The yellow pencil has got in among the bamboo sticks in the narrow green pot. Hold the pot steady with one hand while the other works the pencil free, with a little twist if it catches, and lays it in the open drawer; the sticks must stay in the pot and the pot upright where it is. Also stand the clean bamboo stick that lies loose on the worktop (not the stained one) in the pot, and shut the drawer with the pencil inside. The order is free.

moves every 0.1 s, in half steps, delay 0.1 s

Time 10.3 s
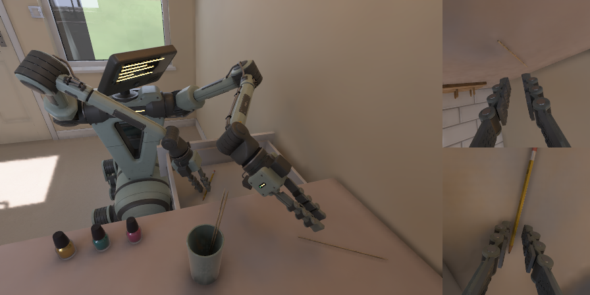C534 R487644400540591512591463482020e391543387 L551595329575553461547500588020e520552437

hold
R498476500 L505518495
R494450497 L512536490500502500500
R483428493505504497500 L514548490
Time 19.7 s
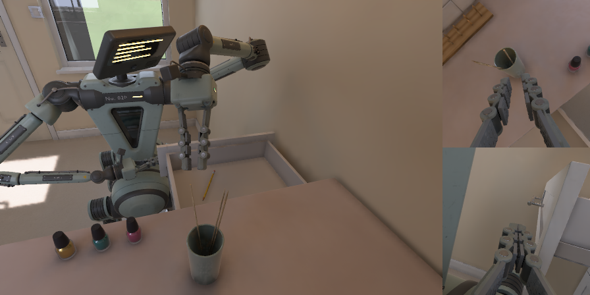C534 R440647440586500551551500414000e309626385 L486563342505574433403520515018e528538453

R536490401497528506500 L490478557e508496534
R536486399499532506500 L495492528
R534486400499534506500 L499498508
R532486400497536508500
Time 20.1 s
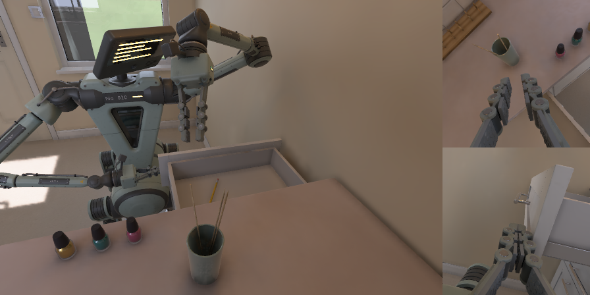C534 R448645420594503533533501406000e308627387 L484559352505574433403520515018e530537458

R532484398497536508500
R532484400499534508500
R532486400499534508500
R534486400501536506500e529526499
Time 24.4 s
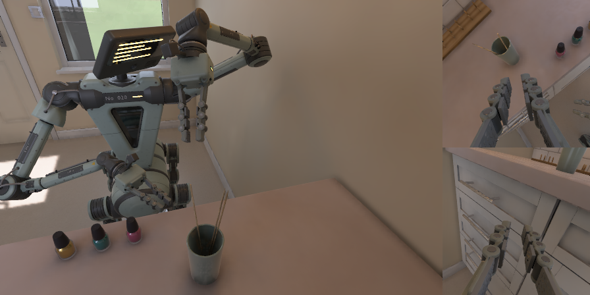C534 R457631369583520448446500416020e326643391 L484559352506575434403521515018e529537458

hold
hold
hold
hold
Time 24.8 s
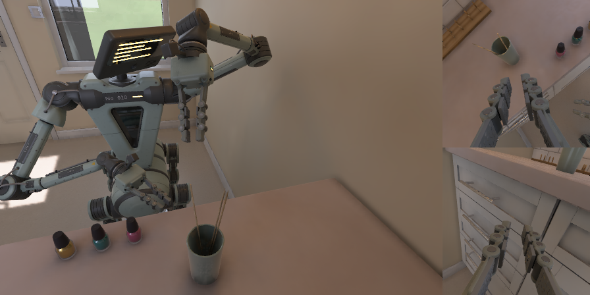C534 R457631369583520448446500416020e326643391 L484559352506575434403521515018e529537458

done
